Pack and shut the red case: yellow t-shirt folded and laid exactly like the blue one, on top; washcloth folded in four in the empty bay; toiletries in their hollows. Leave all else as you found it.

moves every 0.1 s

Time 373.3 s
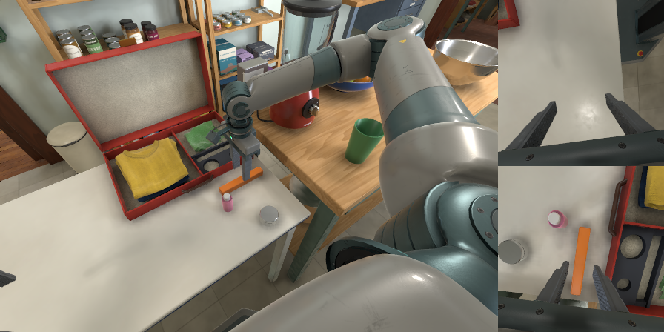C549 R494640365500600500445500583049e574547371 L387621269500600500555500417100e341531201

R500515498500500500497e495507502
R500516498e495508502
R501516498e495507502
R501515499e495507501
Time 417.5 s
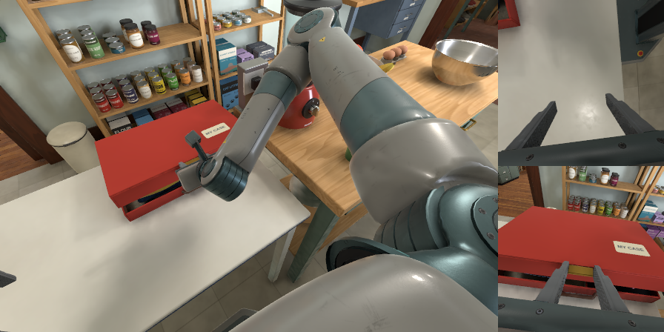C550 R458622361455558567583500555050e536545374 L387621269500600500555500417100e341531201

R504510495500500500500
R504511495
R504511495
R503511496
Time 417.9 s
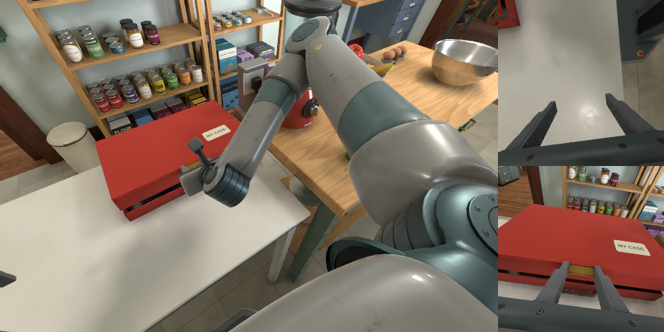C550 R458625360454557568583500555050e536548374 L387621269500600500555500417100e341531201

R503510496e497507499
R503509496500500499500e498505501
R503508496e496504500
R503508496
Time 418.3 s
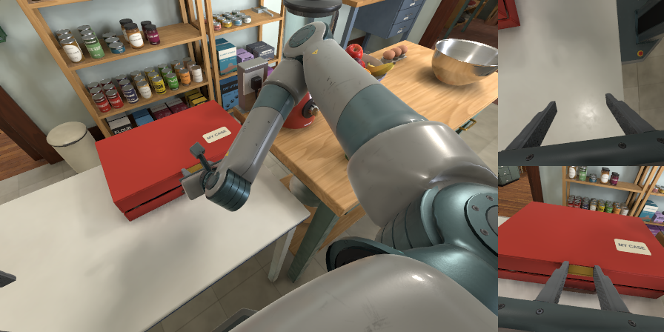C550 R458628360454557568583500556050e535551374 L387621269500600500555500417100e341531201

R503508496500500499500
R503508496
R503507497
R503506497e505511500
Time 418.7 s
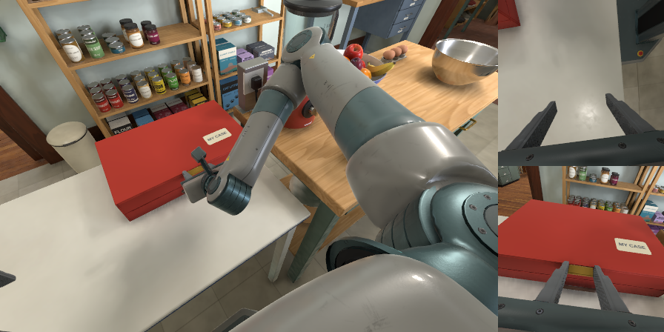C550 R459630359454556569583500556050e534553374 L387621269500600500555500417100e341531201

R502505497499500499500e509513501
R502505497e510517500
Re507512500
hold
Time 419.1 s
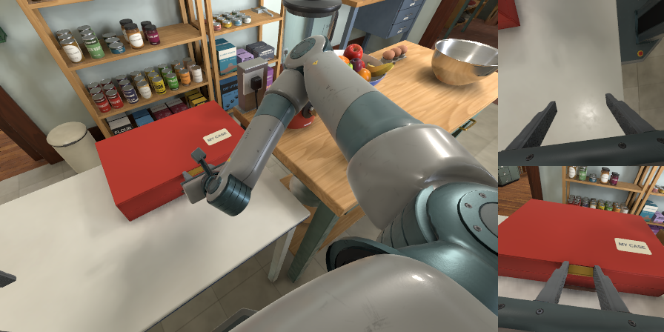C549 R459630359454556569583500555050e536557374 L387621269500600500555500417100e341532201

hold
hold
R502503497499500499522
R502501497498500499528
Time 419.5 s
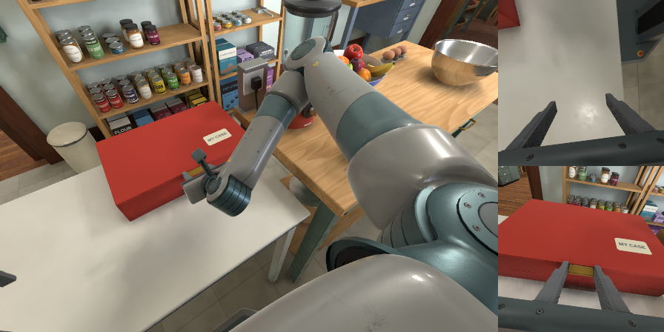C549 R459631359454557568583500556067e537557374 L387621269500600500555500417100e341531201

R504498495496500498500
R505491494495500496506
R507489492493500495500
R508488490492500494506
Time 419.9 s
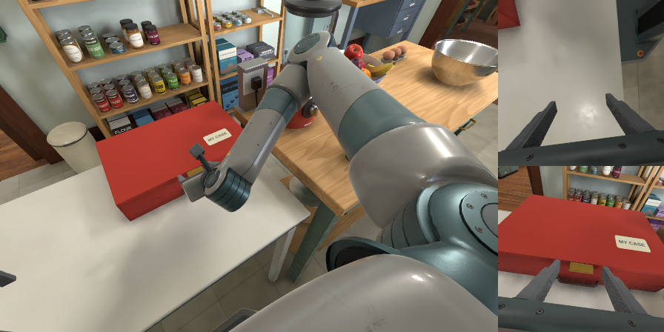C549 R460629357457562565583500556090e538555374 L387621269500600500555500417100e341531201

R508487489491500494500
R509487488491501494500e505475501
R509486487490500493500e506474500
R510487486489500492503e507472500
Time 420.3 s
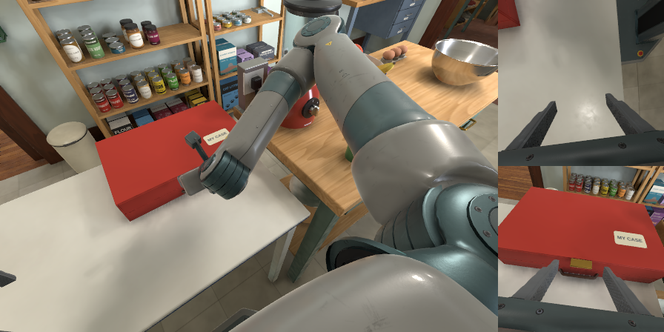C549 R462624354461571558583500555093e539547374 L387621269500600500555500417100e341531201

R510486486488500492500e509471499
R511487486487500492500e511472498
R512486486487500492500e513471498
R512486485487500492503
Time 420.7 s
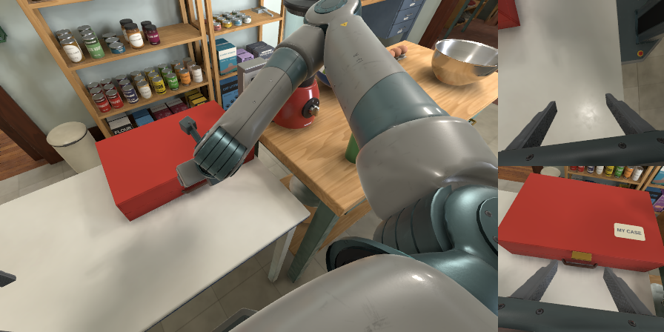C549 R466621349468582548583500555096e542539374 L387621269500600500555500417100e341531201

R512486485488500492500
R513486484488500492500
R514486484487500491500
R514485483487500491500
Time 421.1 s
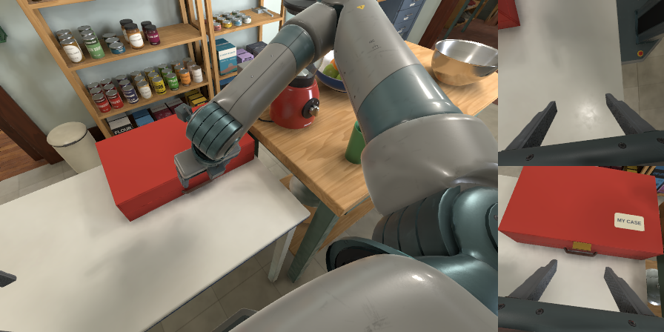C549 R469617345476590536583500555096e546531373 L387621269500600500555500417100e341532201

R515485482487500492500
R515485482487500492504
R516485482487500492500
R515486482488500492500
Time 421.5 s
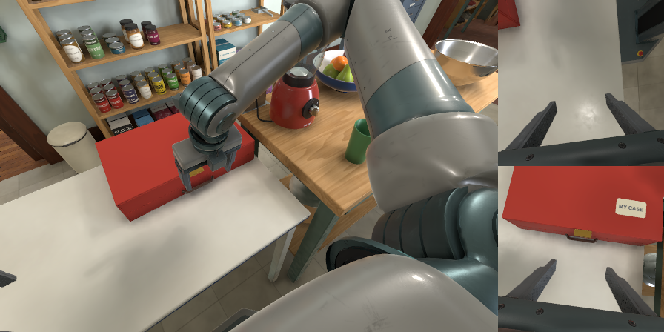C549 R474612339484596523583500555100e550526372 L387621269500600500555500417100e341532201

R511489486491500494500
hold
hold
R502499499
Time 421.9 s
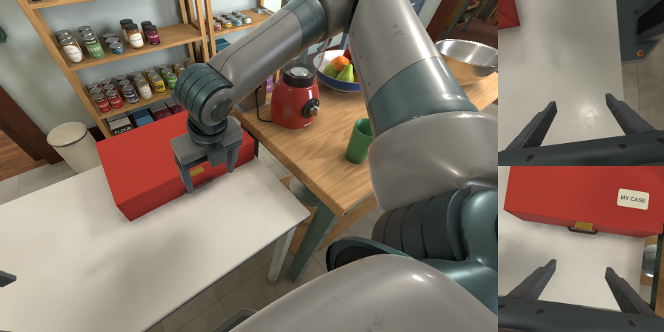C549 R476610336488598517583500555100e551523372 L387621269500600500555500417100e341532201

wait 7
R500500499
hold
hold
hold
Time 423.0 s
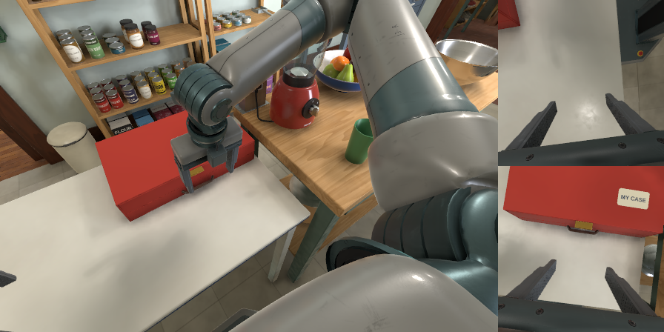C549 R476610336488598517583500555100e551524372 L387621269500600500555500417100e341532201

hold
hold
hold
hold
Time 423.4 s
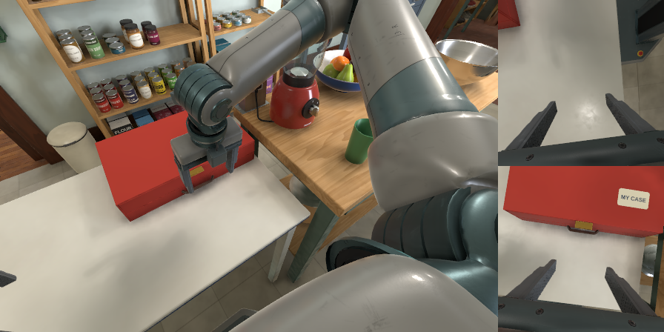C549 R476610336488598517583500555100e551524372 L387621269500600500555500417100e341532201

hold
hold
hold
hold
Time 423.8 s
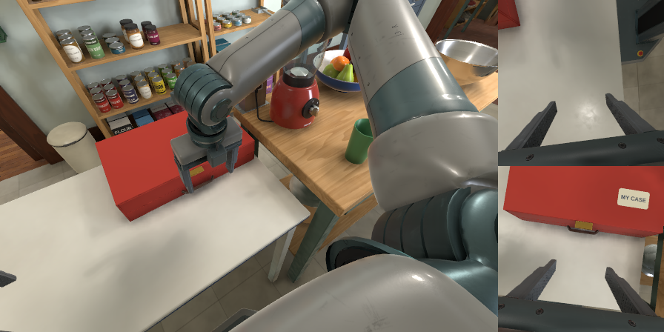C549 R476610336488598517583500555100e551524372 L387621269500600500555500417100e341532201

done
